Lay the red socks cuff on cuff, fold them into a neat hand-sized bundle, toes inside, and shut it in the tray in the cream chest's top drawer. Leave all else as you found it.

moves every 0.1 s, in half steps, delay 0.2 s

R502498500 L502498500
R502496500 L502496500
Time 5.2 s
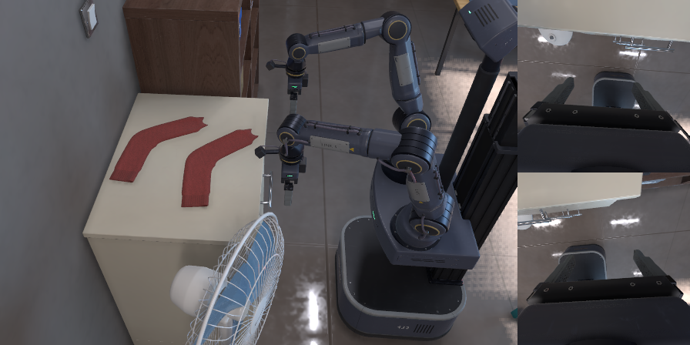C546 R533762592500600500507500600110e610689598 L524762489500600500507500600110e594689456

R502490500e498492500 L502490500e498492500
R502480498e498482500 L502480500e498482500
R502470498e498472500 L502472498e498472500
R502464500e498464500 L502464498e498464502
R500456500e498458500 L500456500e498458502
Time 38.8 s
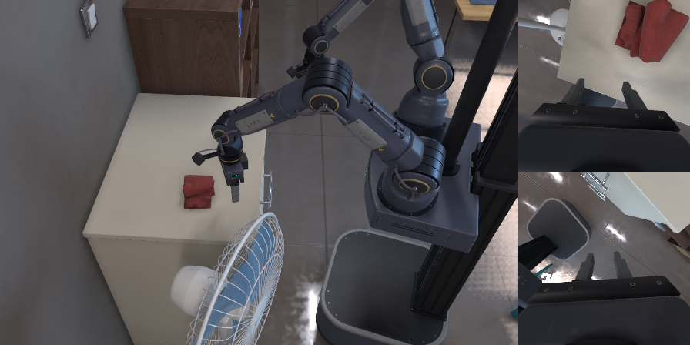C546 R545741567501600500438500578036e599628583 L483749477501600499474501597071e537639451

hold
R497510497500494506500 L497498503500492500503
R492522492499488513500 L489498507500484500508
R487534489497482519500 L482498511500474500500
R482542486496478524500 L476498512500468500513
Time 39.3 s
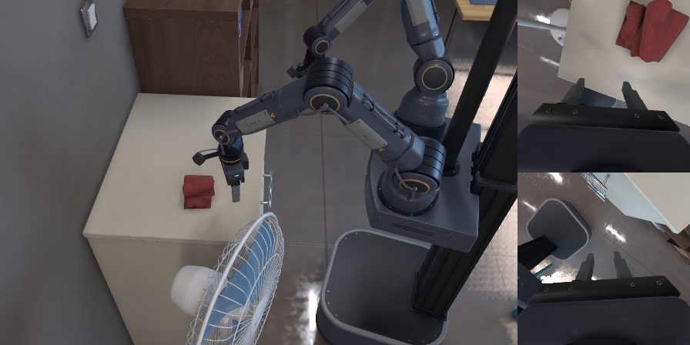C546 R545742566499600500437499577036e599628583 L483749477501600500472501596071e537639451

R481548482495476526500 L474498513501464502500
R480548480495476526500 L474498513501464502505
R480548480495474528500 L474498513500464500500
R480548480495474528500 L474498513500464500506
R482548478495474528500 L475498515500464500500
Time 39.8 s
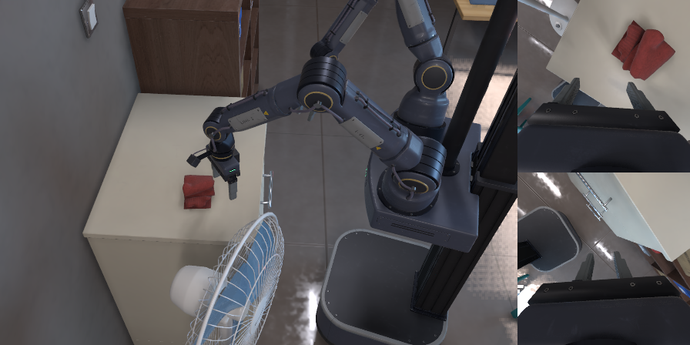C546 R540753562479598494424488564036e593631584 L477748480501600500446500584089e535642456

R484546477495476526500 L475498515501464502505
R482542478495476526500 L474500513501464502500
R479542483497476528500e421554428 L474498513501464502505
R479546483498474530500e426568454 L475498515500464500500
R481546482496474530500e432578479 L475498515500464500506
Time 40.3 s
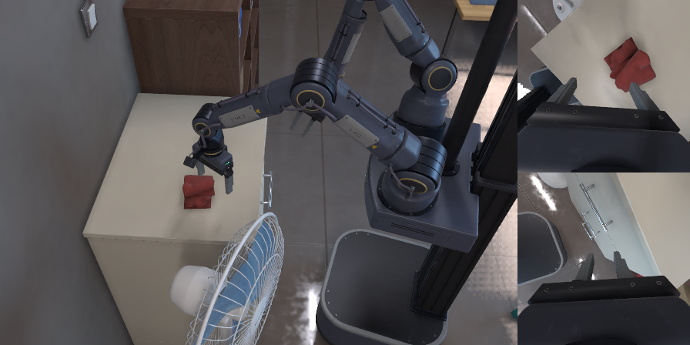C546 R535766557459590482416471546036e575637565 L470748484500600500421500561100e532647462

R483544482495476528500 L474500513498466501500
R482544480495476528500 L475500515501464502500
R482544480495474528500 L474504513501464502500
R484544479495474528500 L475506515500464500500
R486544479495476526500 L475508515500464500500
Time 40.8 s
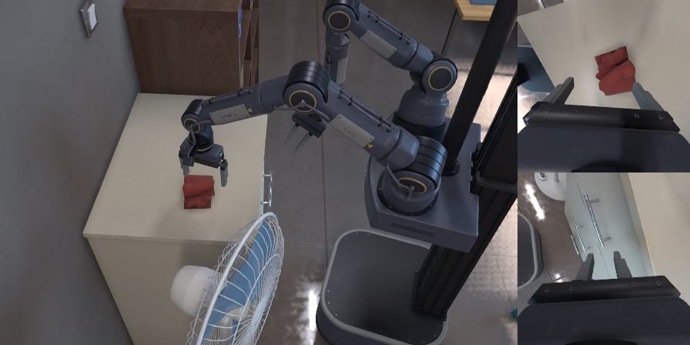C546 R529779552444576468418451528036e558657559 L462749487500600500405500532110e529652468

R486544479495476526500 L474510513501464502500
R484544479495474528500 L480508510501472502500
R484544479495474528500 L487506507500480500500
R484542477496476526500 L495502503
R481538474496478524500 L501500502500496500500
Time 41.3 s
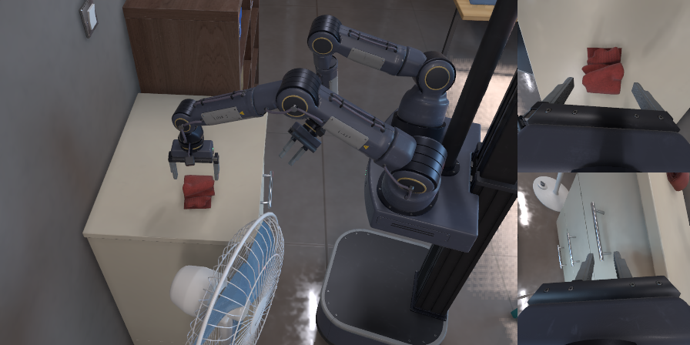C546 R524791547436559450428432512036e550679565 L455751491500600500400500501110e525660472

R472538466498486515500e493560489
R465540462e491548473 L502498499
R458536459501500502500
R461532461
R472518472
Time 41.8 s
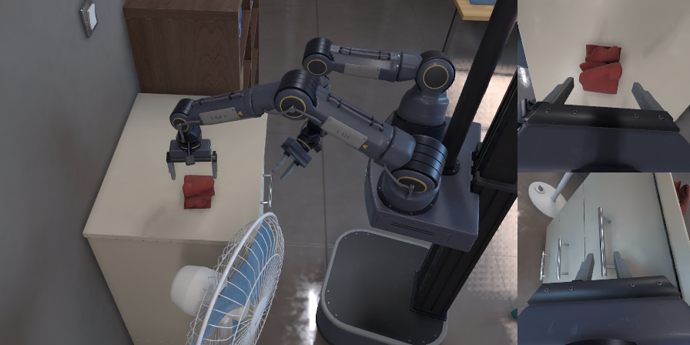C546 R517802539436547439439421503036e548697565 L454751492500600500400500496110e524662473

R486510485
R494502493
R499500498
hold
R502498501500500500464
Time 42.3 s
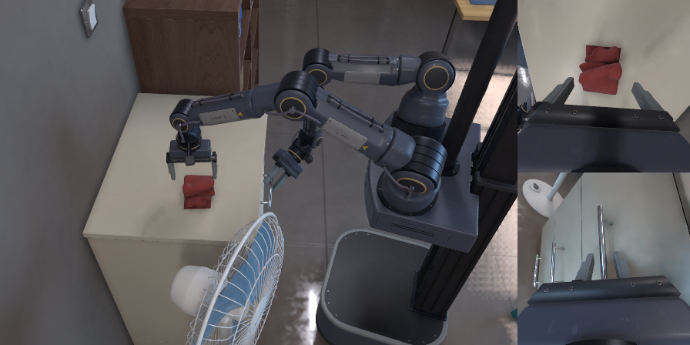C546 R511807532436547439439421503036e548702561 L454752492500600500400500496110e524662473

hold
hold
hold
hold
hold
hold
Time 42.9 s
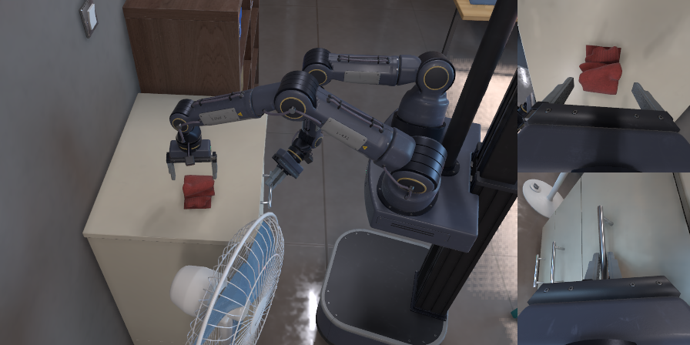C546 R511807532436547439439421503012e548701561 L454752491500600500400500496110e524662473

hold
R510498499 L507512502
R522498498 L512528505
R553500496 L517544508
R585500494 L517552508
R614500493 L512554505
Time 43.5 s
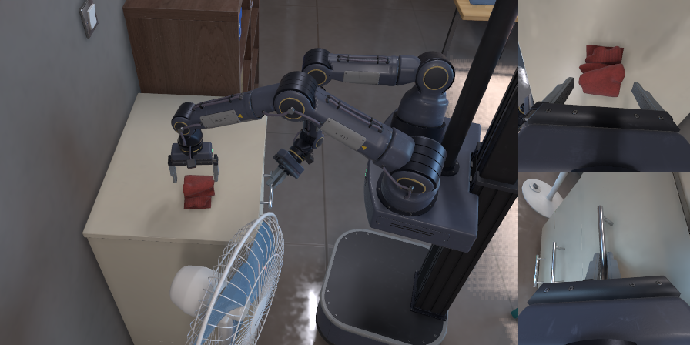C546 R512807532435546440440420504012e548702561 L455756492500600500400500496110e524663473

R614500493 L506548500
R606500495e503528505 L502540499
R594500496e505530511 L500528500
R564500498e512518546 L502514499
R525500500e522502581
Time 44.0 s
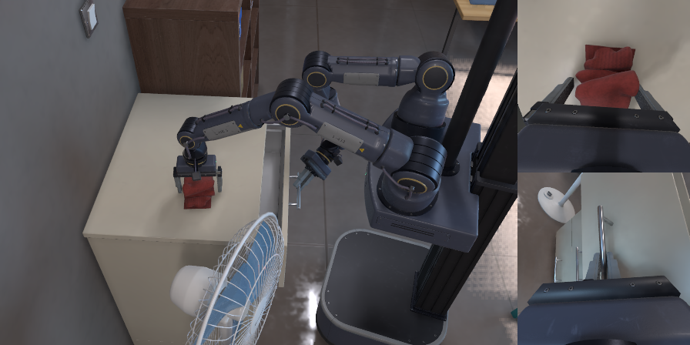C546 R538807531435547440439420504012e548706563 L457769493500600500400500496110e522669475

Re529494594 L502498501
Re538500597
Re546508593
Re551510592
Re559514590
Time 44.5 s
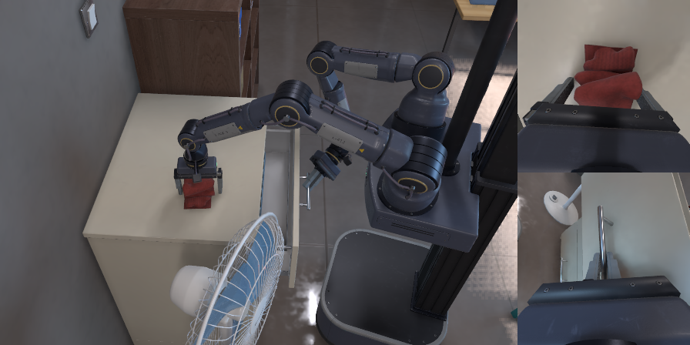C546 R544807530436547439439421504012e555708582 L457770493500600500400500496110e522670475

Re563520581
Re567524573
Re572528570
R504500501e574532561 L502500499500500500460
R537500499e564530545 L501498498500500500460
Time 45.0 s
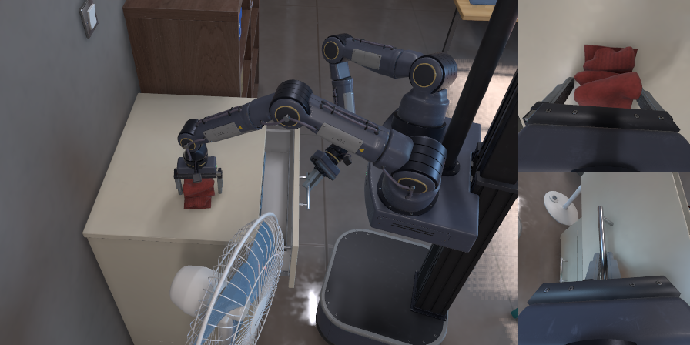C546 R543807530436547439439421504012e570712604 L457770493500600500400500496110e522670475

R576500497e552528532 L501498496501500502460
R606500495 L503498495501500502460
R611500496 L503498497500500500490
R604500495 L501498498500500500490
R600500496 L501500498500500500490
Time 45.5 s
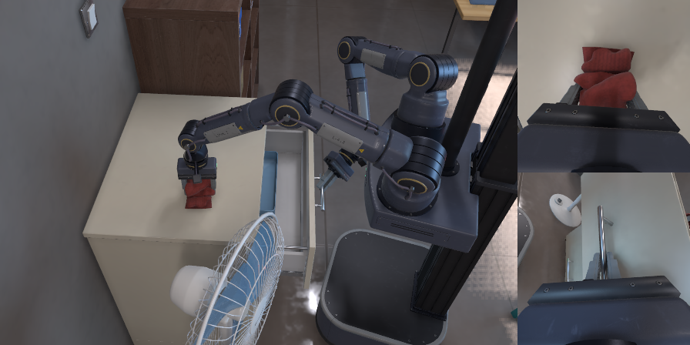C546 R559807529435546439439420504012e585721615 L457770493499600500400499496065e522670475

R600500496 L503498497500500500490
R602500496 L503498497500500500490
R584500498
R562500500
R532500502 L500500500500500500490
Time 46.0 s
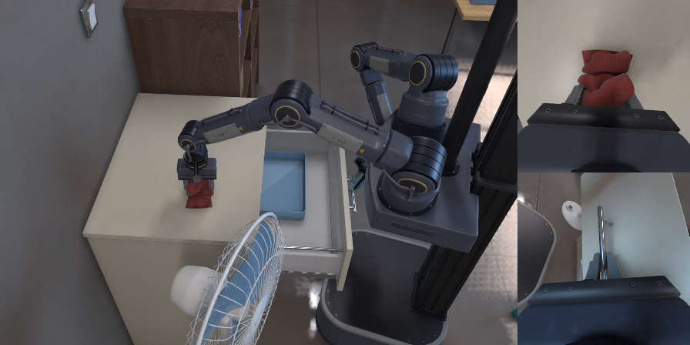C546 R585807528436546439439421504012e598730619 L457770492500600500400500496057e522670475

R513500503 L500500500500500500490
L502500499500500500490
L502500499500500500490
L502498499500500500490
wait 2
L502500499500500500490
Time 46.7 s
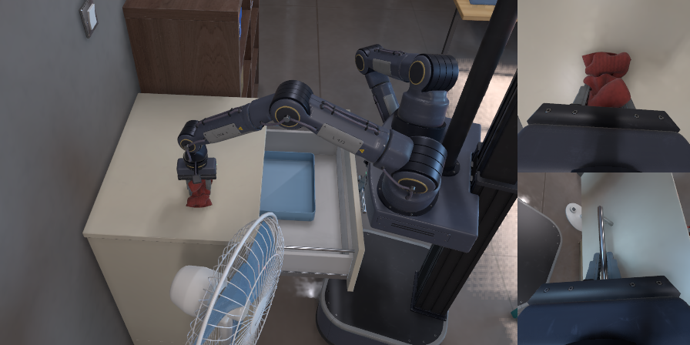C546 R591807527436546439439421504012e603733620 L457770492500600500400500496042e522670475

L502500499500500500490
L502500499500500500490
hold
L502500499500500500490
L502500499500500500490
L502500499500500500490
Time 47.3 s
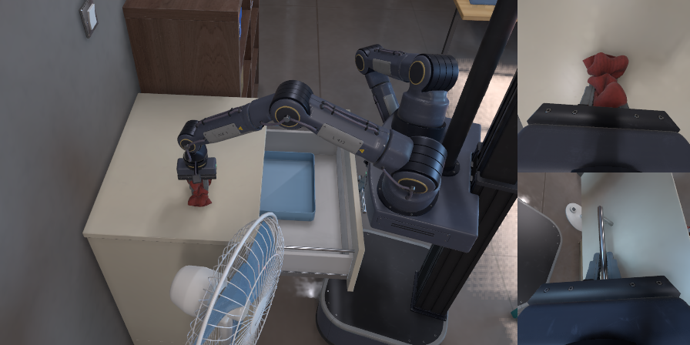C546 R591807527436546439439421504012e603733620 L457770492500600500400500496027e522670475

hold
L502498499
L502486499
L502468501
L505446503500500500506
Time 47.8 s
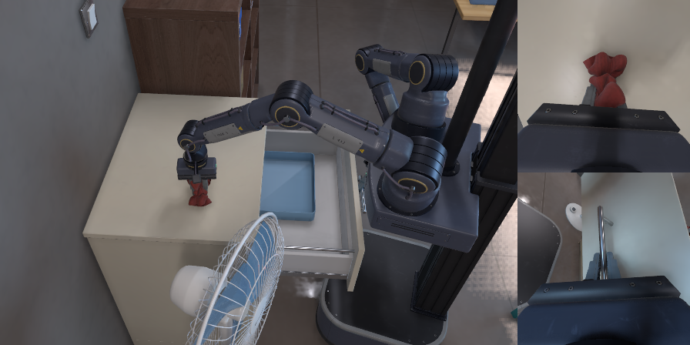C546 R591807527436546439439421504012e603733620 L457770492500600500400500496023e522670475

L511432503
L535434507
L562444508
L584458511
L594468510500500500500
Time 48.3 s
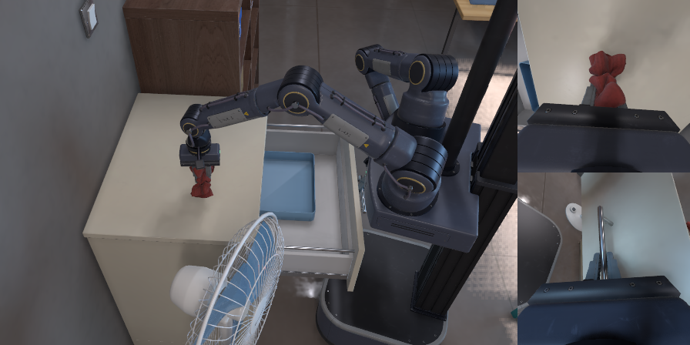C546 R591807527436546439439421504012e603733620 L462756494500600500400500496024e526660474

L583478509
L559484505
L534492503
hold
hold
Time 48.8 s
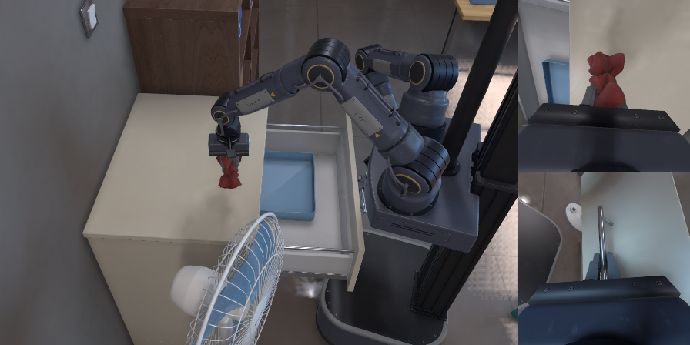C546 R591807527436546439439421504012e602733620 L481749496500600500400500496024e539642474

hold
hold
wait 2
L521500511
L546502525500502500500
L571502541500504500500
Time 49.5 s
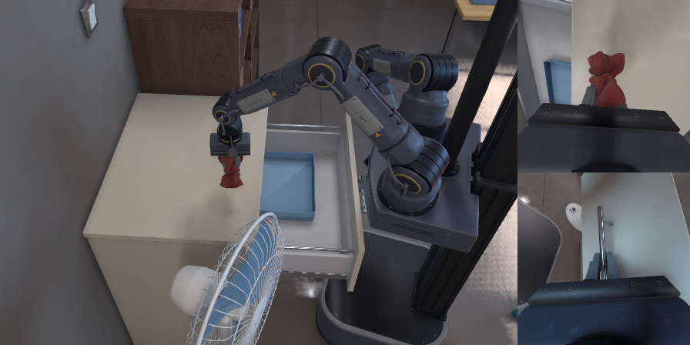C546 R591807527436546439439421504012e603733620 L482749496500600500400500496024e539641474

L586504552500506500500e537474521
L596506557500506500500e540476525
L598508557500506500500
L598508559500506500500
L596512557500506500500
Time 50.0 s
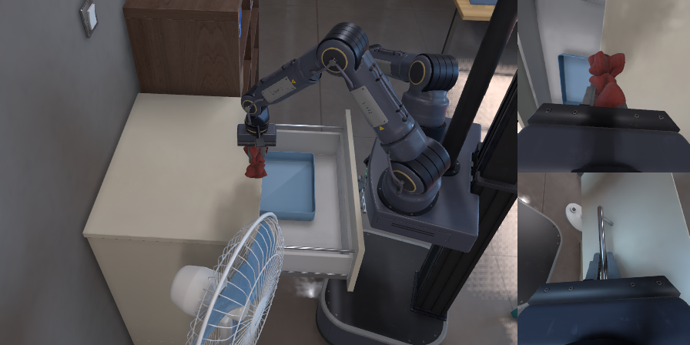C546 R591807527436546439439421504012e602732620 L503751509500600500400500500023e548636479

L592530556500506500500
L580552551500506500500
L556576541
L540592533
L528602528502500499500
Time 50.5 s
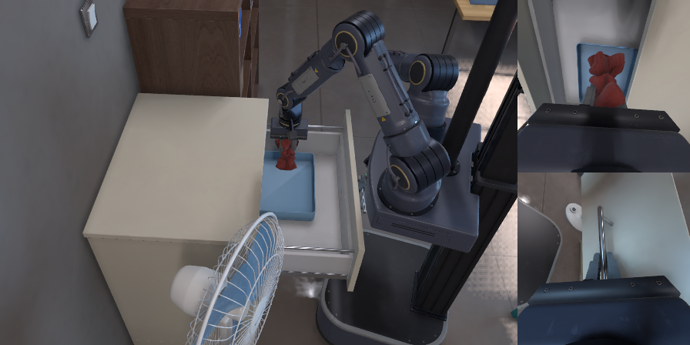C546 R591807527436546439439421504012e602733620 L526760524499600499400499506023e558635492

L521608523
L512610522
L505608519
L499608519
L497606519e473598530
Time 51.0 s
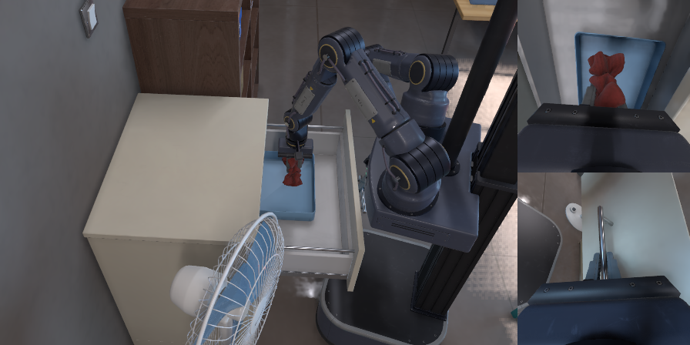C546 R591807527436546439439421504012e602733620 L531788531500600499400500506023e553654509

L498594523
L499578527
L500564531
L500558533
L501544527
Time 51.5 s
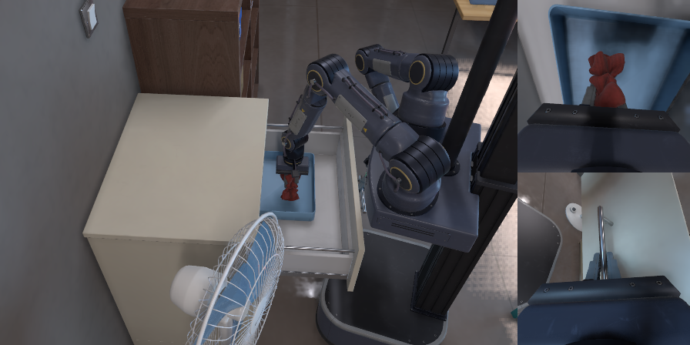C546 R591807527436546439439421504012e603733620 L531813538500600500400500506023e548679518

L501530518500500500540
L500516508500500500540
L501504502502500499540
L500498500502500501540
L501496498501500502540
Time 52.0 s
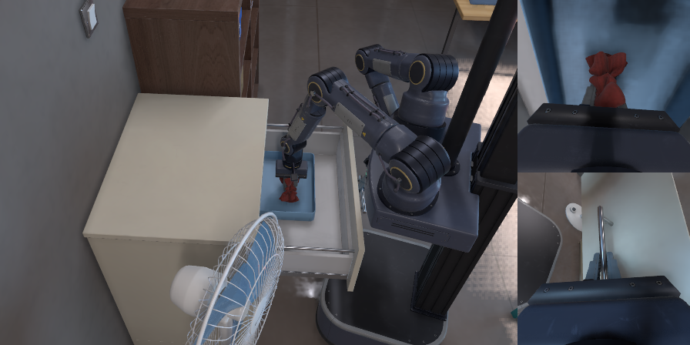C546 R591807527436546439439421504012e603733620 L531823543500600499400500505023e550691521

L501498498500500500540
L500498500500500500540
L500498500500500500533
hold
hold
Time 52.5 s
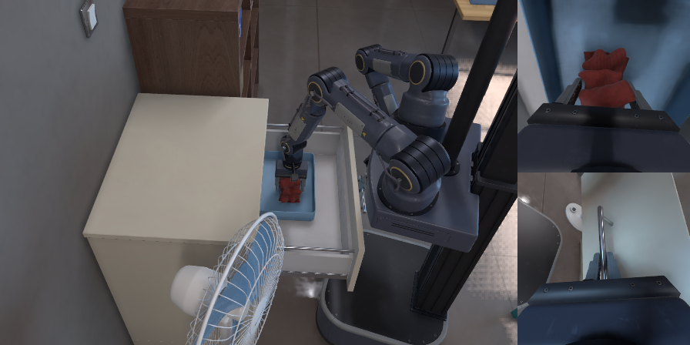C546 R591807527436546439439421504012e603733620 L531823543500600500400500505088e549691521

L501496498
L499484498
L500466500
L502446499
L501430498
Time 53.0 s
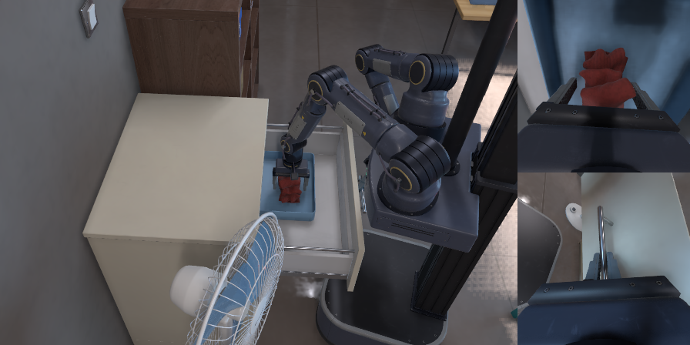C546 R591807527436546439439421504012e602733620 L530820543500600500400500505100e550690521

L501424496
L502422493
L505414488
L507408486e511418470
L508408483
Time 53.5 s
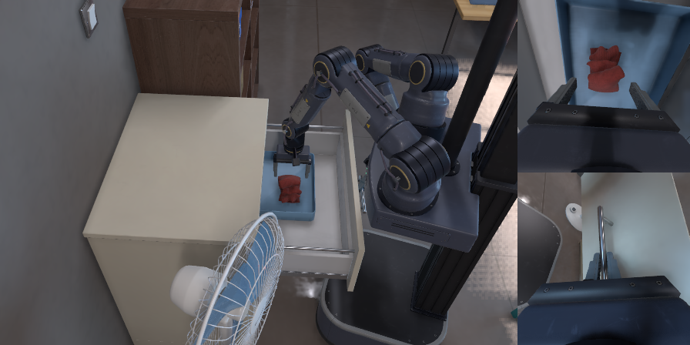C546 R591807527436546439439421504012e602733620 L531802543500600500400500505100e552674519

L507410481
L508430483
L505446486
L504472493
L501490498
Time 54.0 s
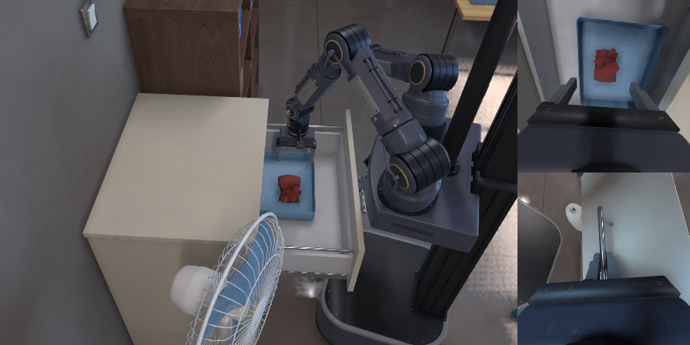C546 R591807527436546439439421504012e602733620 L533780539500600500400500505100e556653511

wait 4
L501500498
hold
hold
hold
R481500505 L499476498
R456500507 L501450498
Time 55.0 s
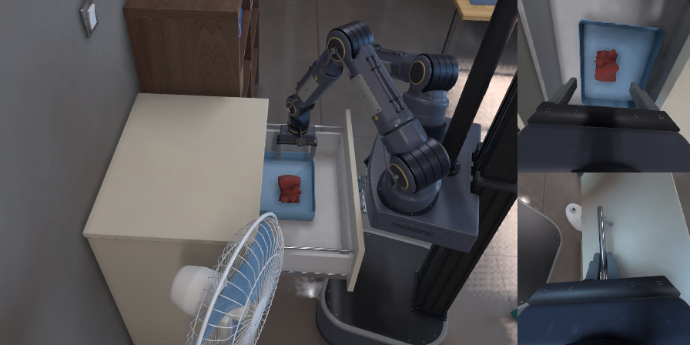C546 R591807527436546439439421504012e602733620 L533778538500600500400500505100e557650509

R424500510 L500424492
R404500511 L499408482
R393500512 L501410458
R393500512 L506424430
R395500511 L506442412
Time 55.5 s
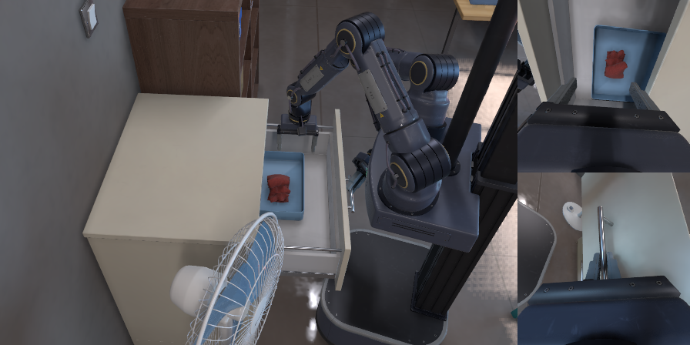C546 R578807528437547438438421504012e595727618 L533763537500600500400500505100e562640503

R393500512 L505454403e507450417
R395500511 L504460400
R393500512 L506458399
R393500512 L505466418
R393500512 L505476441
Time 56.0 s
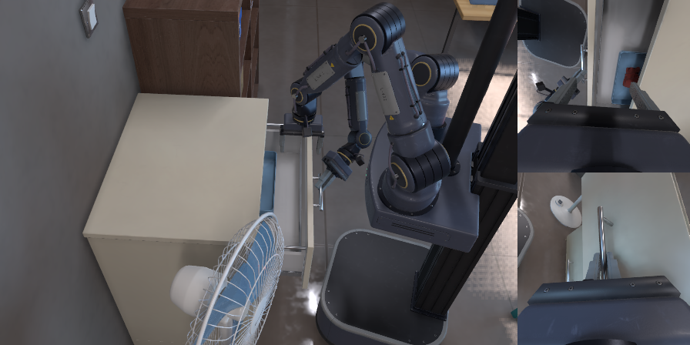C546 R552807530436546438439421504012e583719614 L534748515500600500400500505100e566625482

R395500511e472484481 L502488470
R395500511
R404500511
R416500510 L499500498
R440500508
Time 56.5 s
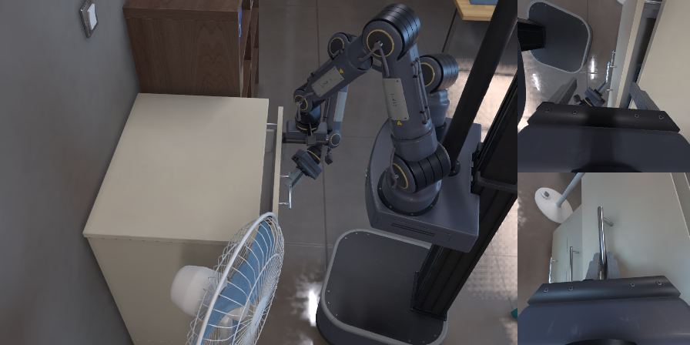C546 R525807531436546438439421504012e574714608 L535743502500600500400500505100e569621471

R463500508
R481500505
R489500505
hold
hold
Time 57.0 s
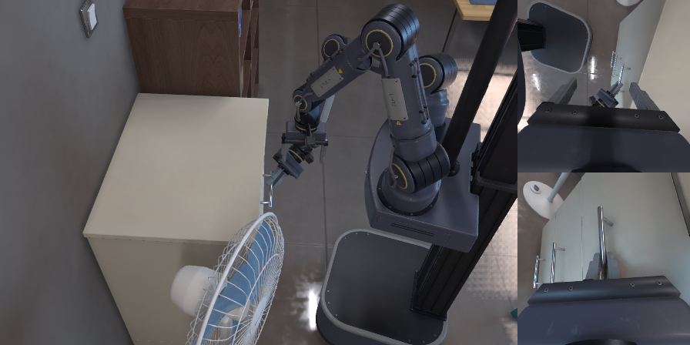C546 R511807532436546438439421504012e569713604 L534743501500600500400500505100e569621471

hold
hold
R502498499500500500500
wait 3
R502498499500500500522
hold
hold
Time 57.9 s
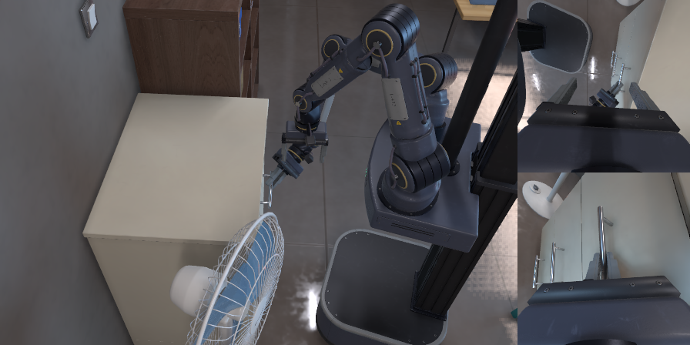C546 R511807532436546438440420504012e569713604 L534743502500600500400500505100e569621471

hold
hold
hold
R501498502
R507492511501502498500
R516486523
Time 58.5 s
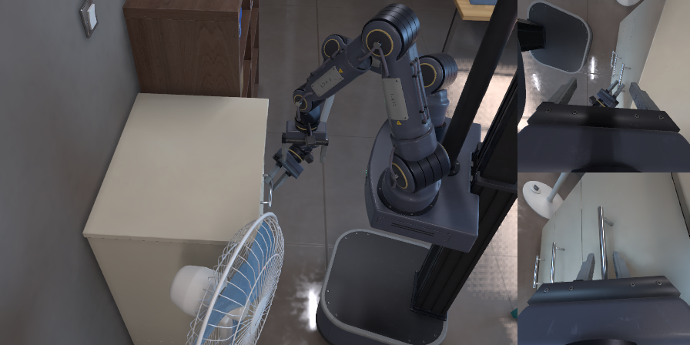C546 R511807532436546438439421504034e569713604 L534743502500600500400500505100e569621471

R532478533
R546470540
R555464543
R564462547
R568462546
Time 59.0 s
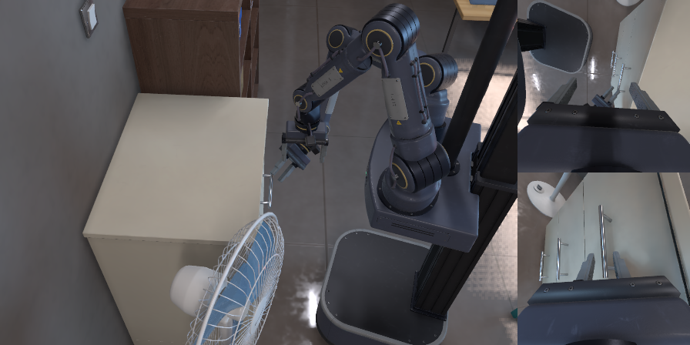C546 R518802540436547439439421504034e573707609 L534743502500600500400500505100e569621471

R567466542
R555472535
R540478527
R520488511
hold
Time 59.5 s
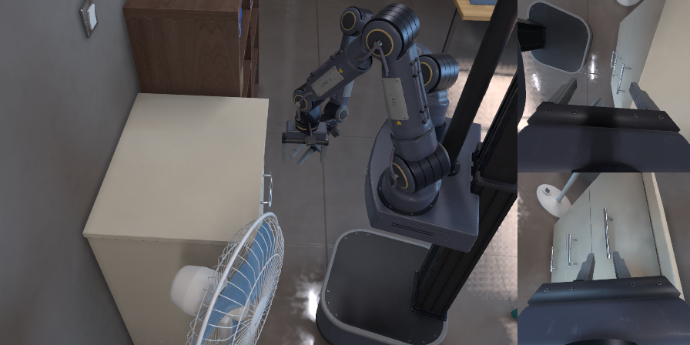C546 R535793552436547439439421504034e585696619 L535743502500600500400500505100e569621471

hold
hold
hold
hold
R499500498
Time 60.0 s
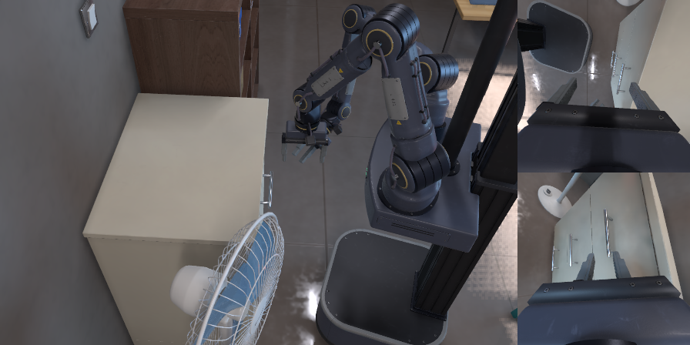C546 R536792553436547439439421504034e586694620 L534743502500600500400500505100e569621471

hold
hold
R501498498
hold
hold
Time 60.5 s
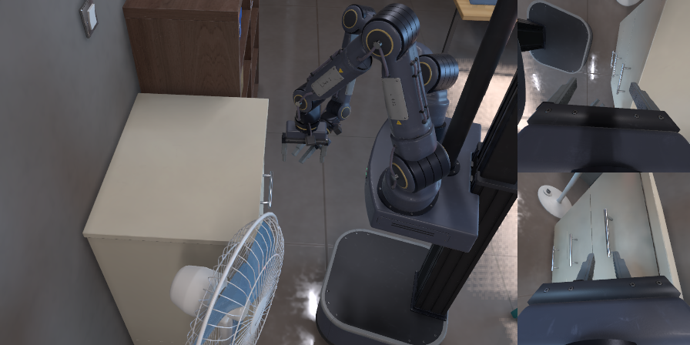C546 R536792553436547439439421504034e586694619 L534743502500600500400500505100e569621471

done
